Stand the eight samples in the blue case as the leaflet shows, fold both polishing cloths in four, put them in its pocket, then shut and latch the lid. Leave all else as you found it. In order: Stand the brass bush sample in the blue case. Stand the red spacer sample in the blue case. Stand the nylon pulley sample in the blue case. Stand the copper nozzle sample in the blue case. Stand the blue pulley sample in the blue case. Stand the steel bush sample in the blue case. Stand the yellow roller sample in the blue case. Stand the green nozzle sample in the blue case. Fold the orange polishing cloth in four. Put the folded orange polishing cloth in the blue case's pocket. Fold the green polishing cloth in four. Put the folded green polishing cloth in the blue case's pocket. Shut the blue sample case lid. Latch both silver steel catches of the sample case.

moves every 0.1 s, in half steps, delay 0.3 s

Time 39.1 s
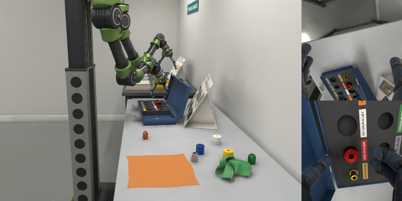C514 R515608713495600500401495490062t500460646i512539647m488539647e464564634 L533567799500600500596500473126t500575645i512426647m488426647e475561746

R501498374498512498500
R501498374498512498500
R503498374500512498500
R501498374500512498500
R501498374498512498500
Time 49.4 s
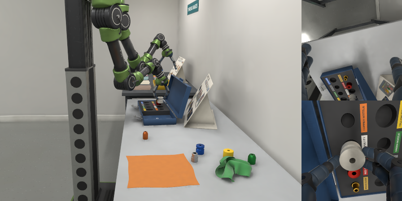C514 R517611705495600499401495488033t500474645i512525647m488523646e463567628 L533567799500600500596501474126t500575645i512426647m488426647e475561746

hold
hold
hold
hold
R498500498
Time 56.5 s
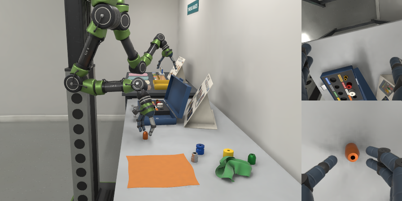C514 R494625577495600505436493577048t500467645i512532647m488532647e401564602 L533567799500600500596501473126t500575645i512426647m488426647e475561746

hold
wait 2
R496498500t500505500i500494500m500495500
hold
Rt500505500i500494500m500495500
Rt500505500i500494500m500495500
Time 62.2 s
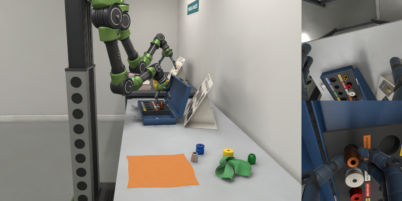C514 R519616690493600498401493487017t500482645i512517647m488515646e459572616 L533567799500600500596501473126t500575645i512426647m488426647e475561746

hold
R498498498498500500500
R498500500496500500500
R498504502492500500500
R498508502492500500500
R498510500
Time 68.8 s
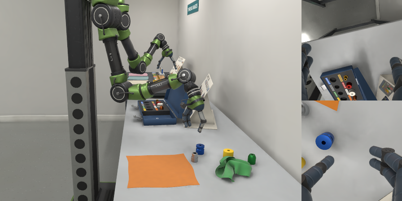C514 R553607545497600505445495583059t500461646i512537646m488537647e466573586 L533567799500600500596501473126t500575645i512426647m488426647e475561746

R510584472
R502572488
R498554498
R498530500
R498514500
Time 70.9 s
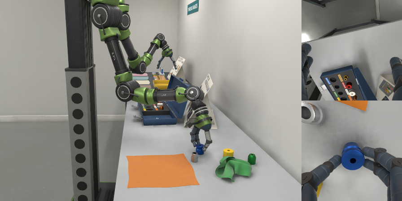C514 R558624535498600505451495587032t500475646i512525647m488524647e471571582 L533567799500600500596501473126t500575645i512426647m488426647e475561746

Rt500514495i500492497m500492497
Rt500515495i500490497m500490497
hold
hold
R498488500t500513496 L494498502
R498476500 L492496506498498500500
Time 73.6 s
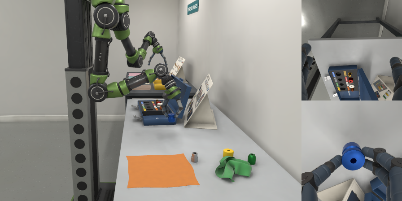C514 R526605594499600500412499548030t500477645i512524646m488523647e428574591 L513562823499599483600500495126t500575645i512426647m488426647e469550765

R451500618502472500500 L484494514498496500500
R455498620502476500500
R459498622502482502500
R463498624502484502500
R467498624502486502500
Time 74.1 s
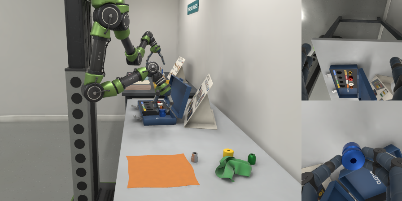C514 R516605618500600499404500530030t500477645i512524646m488523647e427573583 L509561829500598479600500499126t500575645i512426647m488426647e467547768

R471498626502488504500
R473498626502488504500
R475498626502488504500
R477498626502488502500
R477498626502488502500
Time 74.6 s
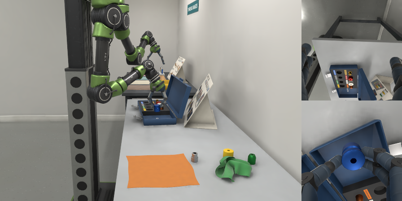C514 R509605643499600499402499519030t500477645i512524646m488523647e439575586 L509561829500598480600500499126t500575645i512426647m488426647e467547768

R477496626502488502500
R475496626502488504500
R475496626502486504500
R475498626502486504500
R477496626502488502500
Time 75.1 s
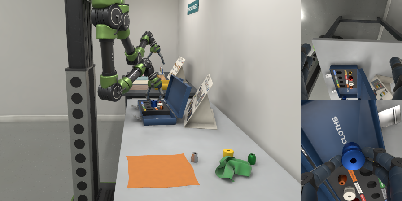C514 R505605669498600499401498511030t500477645i512524646m488523647e449575601 L509561829500598480600500499126t500575645i512426647m488426647e467547768

R477496624502488502500
R477496624502488502500
R475496624502488502500
R475496624502488502500t500512497i500489497m500489497
R475496626502486502500
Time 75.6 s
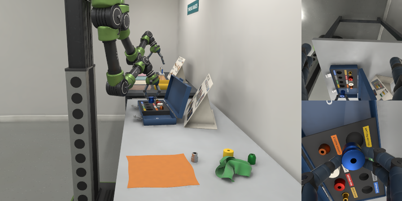C514 R501605694496600499400496502030t500477645i512524646m488523647e455571620 L509561829500598480600500499126t500575645i512426647m488426647e467547768

R477498624502486502500
R477502624502486502500
R477510616502488502500
R482534588
R488556554
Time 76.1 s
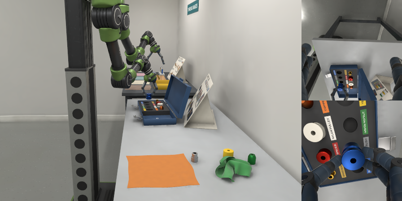C514 R497605720494600499400494493030t500477646i512524646m488523647e458563640 L509561829500598480600500499126t500575645i512426647m488426647e467547768

R492560524502498500500
R496548506
R498528500
hold
hold
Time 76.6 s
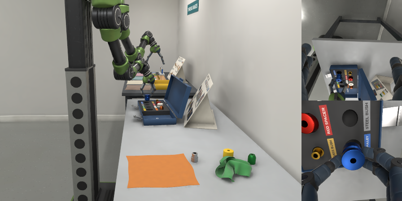C514 R494613735493600499401493488030t500477646i512524646m488523647e459557649 L509561829500598479600500499126t500575645i512426647m488426647e467547768

hold
hold
hold
R494498496
R492498494
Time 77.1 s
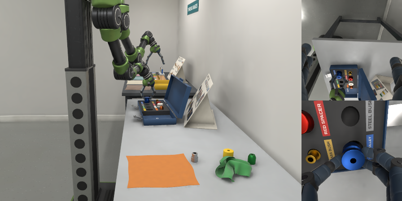C514 R494616735493600499401493488030t500477646i512524646m488523647e459557649 L509561829500598479600500499126t500575645i512426647m488426647e467547768

R492498496
R494498496
R496500498
R496504498
R498508498
R498510498
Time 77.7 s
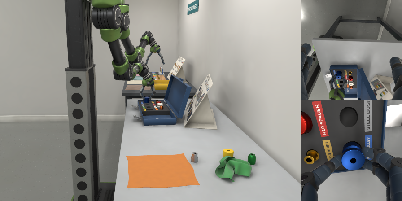C514 R493616734493600499401493488030t500477646i512524646m488523647e459557648 L509561829500598479600500499126t500575645i512426647m488426647e467547768

R498510498
R498510498
R498510498
R498512498
R498510498
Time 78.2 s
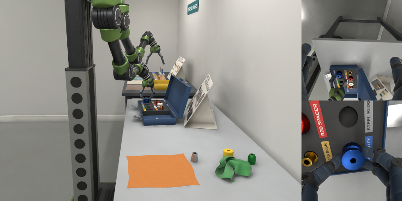C514 R493618734493600499401493488030t500477646i512524646m488523647e459557649 L509561829500598479600500499126t500575645i512426647m488426647e467547768

R498508498
hold
hold
hold
Rt500509498i500492498m500492498
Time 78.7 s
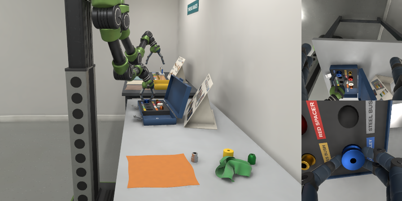C514 R493620734493600499401493488030t500477646i512524646m488523647e459557649 L509561829500598479600500499126t500575645i512426647m488426647e467547768

Rt500503499i500497499m500497499
Rt500499500i500501500m500501500
Rt500498500i500502500m500502500
Rt500497500i500503500m500503500
Rt500496500i500504500m500504500
Rt500494500i500506500m500506500
Ri500503500m500504500
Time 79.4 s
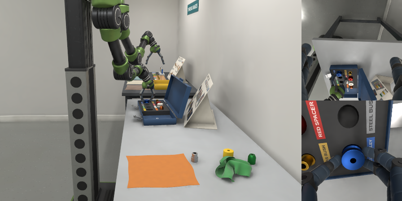C514 R493620734493600499401493488035t500474646i512526647m488525647e459557649 L509561829500598479600500499126t500575645i512426647m488426647e467547768

hold
hold
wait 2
R498488496t500499500i500501500m500501500
R498476496
R498452496
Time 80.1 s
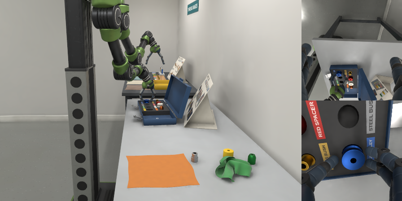C514 R493620734493600499401493488045t500468646i512531647m488530647e459557649 L509561829500598479600500499126t500575645i512426647m488426647e467547768

R500432492m500501500
R504422468500504500500
R510428440500508500500
R515450408498512498500
R519472388498514498500
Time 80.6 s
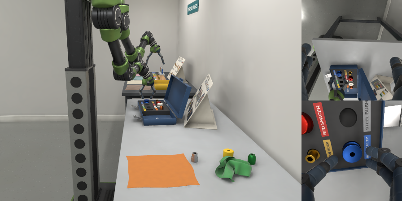C514 R493611733493600500401493488047t500468646i512531647m488531647e458558647 L509561829500598479600500499126t500575645i512426647m488426647e467547768

R519488378498516498500
R521496374498516498500
R521498374498516498500
R521498374498518498500
R521498372498518498500
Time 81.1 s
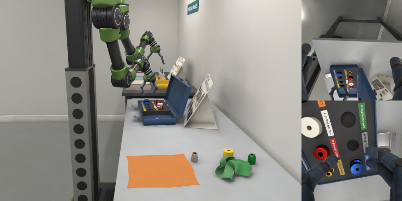C514 R497605713495600500400495498047t500468646i512531647m488532647e457567631 L509561829500598479600500499126t500575645i512426647m488426647e467547768

R521498372498518498500
R521500372498516498500
R521500374500516498500
R521500374498516498500
R521498374498516498500
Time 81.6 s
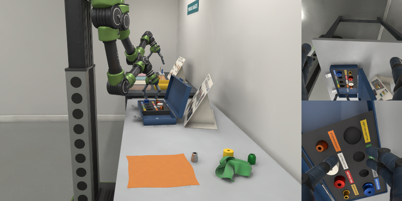C514 R502605687496600500401496510047t500468646i512531647m488532647e453573613 L509561829500598479600500499126t500575645i512426647m488426647e467547768

R521498374498518498500
R521498374498518498500
R521498372498518498500
R521500372498516496500
R521500374500516496500
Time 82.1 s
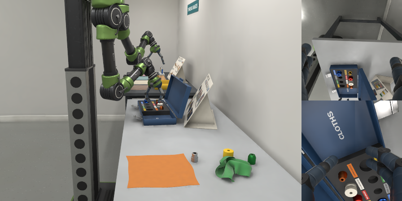C514 R506605662497600500402497522047t500468646i512531647m488532647e447575597 L509561829500598479600500499126t500575645i512426647m488426647e467547768

R521500374498516496500
R521498374498518496500
R523498374498518498500
R525500374498518498500
R527500374498518498500
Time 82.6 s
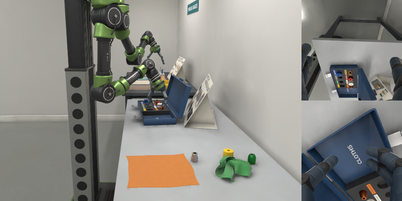C514 R511605637498600500406498533047t500468646i512531647m488532647e436575585 L509561829500598479600500499126t500575645i512426647m488426647e467547768

R527500374500520498500
R529500376500524498500
R531502376500526500500
R535502376500528500500
R537502376500530500500
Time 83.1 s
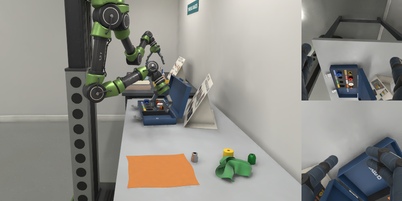C514 R517605612499600501411498545047t500468646i512531647m488532647e426573585 L509561829500598479600500499126t500575645i512426647m488426647e467547768

R537502376500530500500
R537504376500530500500
R539504376500530500500
R541504376500530502500
R541502376502532502500
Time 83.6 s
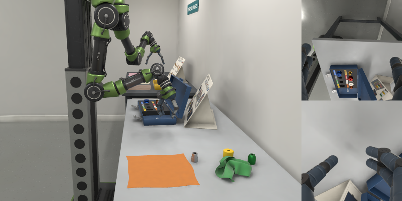C514 R524605588498600502422497562047t500468646i512531647m488532647e428574593 L509561829500598479600500499126t500575645i512426647m488426647e467547768

R541502376502532502500
R541502378502530502500
R541502378500530502500
R541502376500530502500
R541502376500530502500
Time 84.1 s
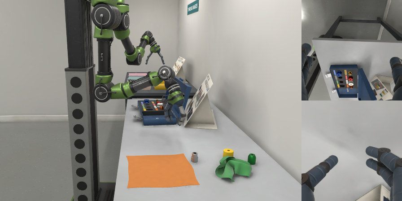C514 R532606563498600505437495577047t500468646i512531647m488532647e442575595 L509561829500598479600500499126t500575645i512426647m488426647e467547768

R541502376500530502500
R541502378500532500500
R539502378500532500500
R537504382502534502500
R535510386502532502500
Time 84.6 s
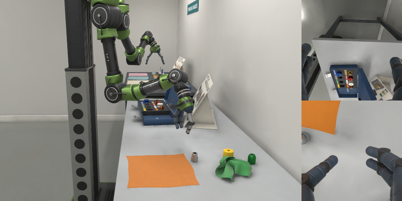C514 R540607539497600507454493589047t500468646i512531647m488532647e459574587 L509561829500598479600500499126t500575645i512426647m488426647e467547768

R531530400500526502500
R526554418500518500500
R516576446
R506584472
R500572488
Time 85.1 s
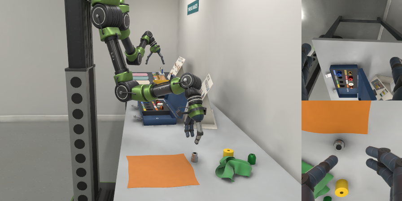C514 R548611518497600509473491596047t500468646i512531647m488532647e473569576 L509561829500598479600500499126t500575645i512426647m488426647e467547768

R498554496
R498532500
hold
R498506500
hold
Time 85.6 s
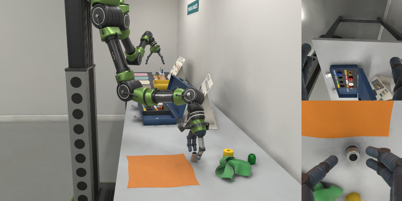C514 R549624514498600509475491596047t500468646i512531647m488532647e474569574 L509561829500598479600500499126t500575645i512426647m488426647e467547768

hold
R498500498t500505500i500496500m500496500
R498502498t500506500i500495500m500495500
Rt500506500i500495500m500495500
Rt500506500i500495500m500495500
R498500500t500506500i500495500m500495500
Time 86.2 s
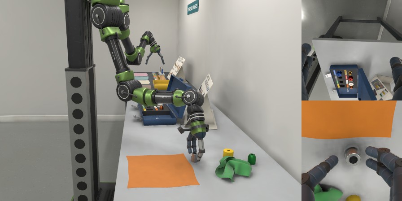C514 R548625514498600508475491596041t500471646i512529647m488529647e474569575 L509561829500598479600500499126t500575645i512426647m488426647e467547768

Rt500506500i500495500m500495500
Rt500506500i500495500m500495500
Rt500506500i500495500m500495500
Rt500506500i500495500m500495500
Rt500501500i500495500m500495500
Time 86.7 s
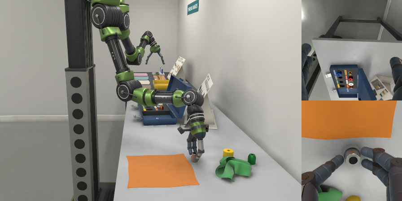C514 R548625514498600508475491596024t500481646i512521647m488521647e473569575 L509561829500598479600500499126t500575645i512426647m488426647e467547768

Ri500498500m500495500
Ri500500499m500495500
Rm500495500
Rt500503499i500499500m500499500
Rt500508497i500494499m500496498
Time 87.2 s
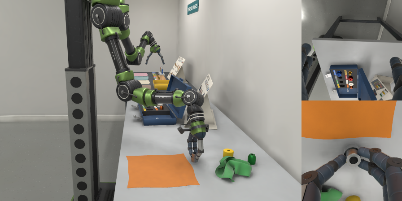C514 R548625515498600508475491596018t500482646i512519647m488515647e473569575 L509561829500598479600500499126t500575645i512426647m488426647e467547768

Rt500511496i500492498m500494497
R498498498t500511496i500492498m500493497
R498490498t500511496i500491497m500492497
R498476498
R498450498
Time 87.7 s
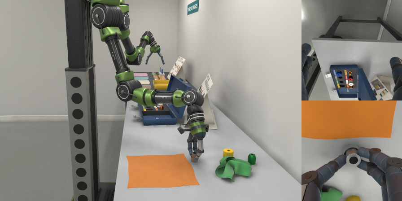C514 R548625514498600508475491596015t500484645i512518647m488514646e473569575 L509561829500598479600500499126t500575645i512426647m488426647e467547768

R496428502
R492408516i500490497
R484406536500498500500t500512495i500489496m500491496
R476426560500486500500t500514494i500488496m500490496
R468452578498476500500m500489496
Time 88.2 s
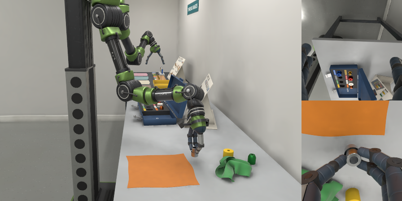C514 R548615515498600508475492596014t500484645i512518647m488514646e473569575 L509561829500598480600500499126t500575645i512426647m488426647e467547768

R461476596498468498500i500487495m500490496
R457490608498466498500
R455496616500464498500
R455498618500466498500
R453498618500466498500
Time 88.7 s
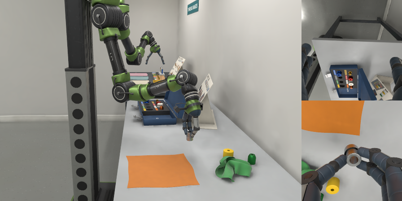C514 R542606531498600506461494592013t500485645i512518646m488513646e464573583 L509561829500598480600500499126t500575645i512426647m488426647e467547768

R453498618498466498500 L498498498
R453498618498466498500
R453498618500466498500
R453498618500466498500
R453496618500466498500
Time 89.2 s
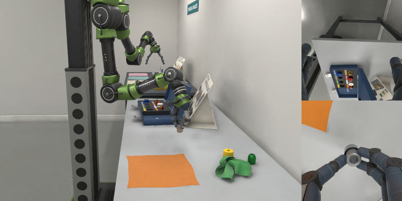C514 R534605555498600504440496580013t500485645i512518646m488513646e447576593 L509561829500598480600500499126t500575645i512426647m488426647e467547768

R453498618500466498500
R453498618500468498500
R453498618500468498500
R455498620500466498500
R457498620500466498500
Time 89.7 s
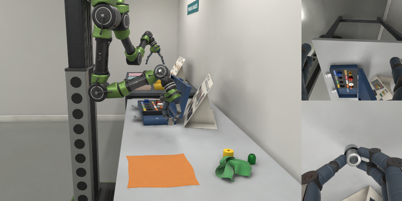C514 R525605580499600502423498563013t500485645i512518646m488513646e430574595 L509561829500598479600500499126t500575645i512426647m488426647e467547768

R457498620500466498500
R459498620500468498500
R461500622500468500500
R465498624500472500500
R467498624502476502500
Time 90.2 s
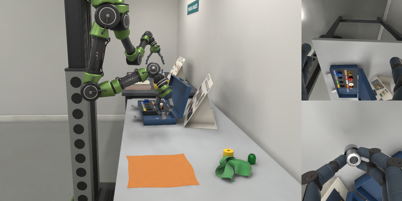C514 R517605604500600500410500544013t500485645i512518646m488513646e422572587 L509561829500598479600500499126t500575645i512426647m488426647e467547768

R469498626502480504500
R471500626502484504500
R473500626502484504500
R475500626502484504500
R477498626502484504500
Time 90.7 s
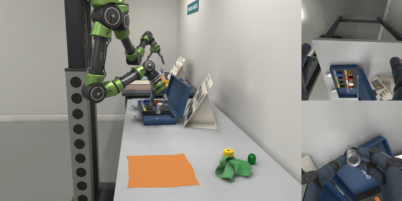C514 R510605632499600499404499527013t500485645i512517646m488513646e430574582 L509561829500598480600500499126t500575645i512426647m488426647e467547768

R477498628502484504500
R477498628502484504500
R477498628502482504500t500513495i500486495m500491497
R477498626502484504500
R477498626502484504500
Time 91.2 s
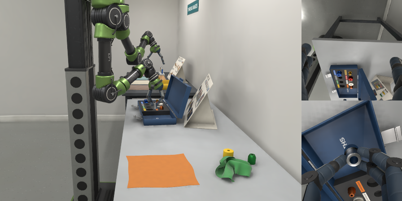C514 R506605657497600499401497516013t500485645i512517646m488513646e443575591 L509561829500598480600500499126t500575645i512426647m488426647e467547768

R475498624502484504500
R475498624502482504500
R475496624502482504500
R477496626502482504500
R477496626502484504500
